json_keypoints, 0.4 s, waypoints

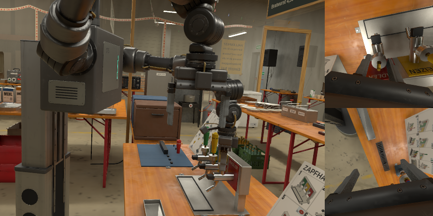R 437 -361 1170, 0 0 -100, 99 17 0, 110. L 568 29 935, 0 0 -100, 16 99 1, 42. Base. Camera 409 -988 1287, -8 99 -15, 99 9 7
{"right": {"points": [437.0, -360.8, 1289.6, 372.8, -371.6, 1169.6, 500.9, -349.4, 1169.5]}, "left": {"points": [567.4, 28.3, 1054.8, 572.7, 59.7, 934.9, 562.5, -1.9, 934.6]}, "base": [0.0, 0.0, 0.000]}

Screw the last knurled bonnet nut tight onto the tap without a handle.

{"right": {"points": [436.9, -360.8, 1289.6, 372.7, -371.5, 1169.7, 500.8, -349.4, 1169.6]}, "left": {"points": [567.3, 28.2, 1055.5, 571.4, 52.0, 935.6, 563.6, 5.7, 935.3]}, "base": [0.0, 0.2, 0.000]}
